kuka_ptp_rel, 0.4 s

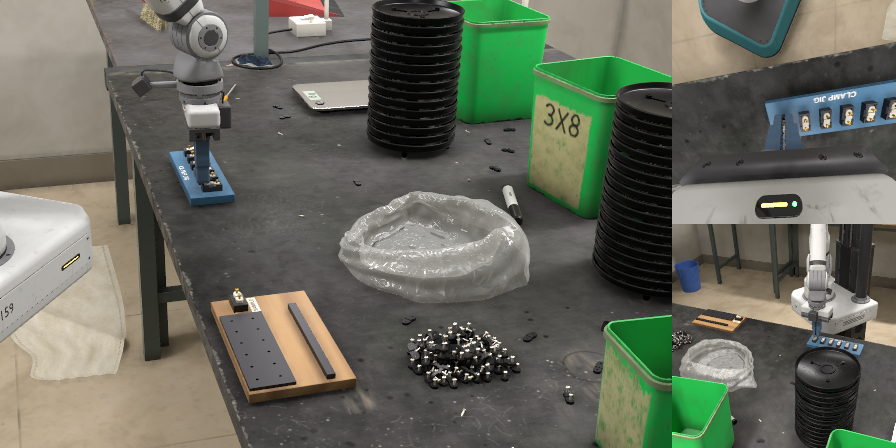R joints -53 15 129 0 36 23, 291 311 804, 0 0 -100, -51 86 0, 4. Torso joints 356. Camera 919 -1003 1385, -27 87 -42, 95 31 3

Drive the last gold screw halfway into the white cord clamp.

PTP_REL {A1 -0.39, A2 0.57, A3 -0.87, A4 0.30, A5 0.46, A6 46.81}
GRIP(0.4)
